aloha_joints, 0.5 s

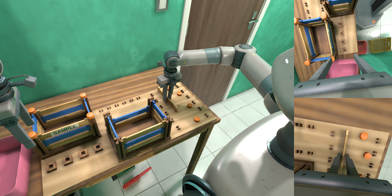R joints 85 38 -90 101 -94 88 -112, 610 -194 35, 0 0 -100, -9 -100 0, 23. L joints 112 65 -95 100 102 -103 -59, 553 449 238, 0 0 -100, -100 9 0, 90. Torso joints 625. Camera 61 303 713, 62 -40 -68, -54 -84 1
[1.955, 1.136, -1.657, 1.748, 1.778, -1.799, -1.032, 0.71, 1.490, 0.669, -1.575, 1.771, -1.649, 1.531, -1.952, 0.18, 0.625]

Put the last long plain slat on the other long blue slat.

[1.955, 1.136, -1.657, 1.748, 1.778, -1.799, -1.033, 0.71, 1.491, 0.669, -1.572, 1.771, -1.643, 1.532, -1.949, 0.00, 0.625]
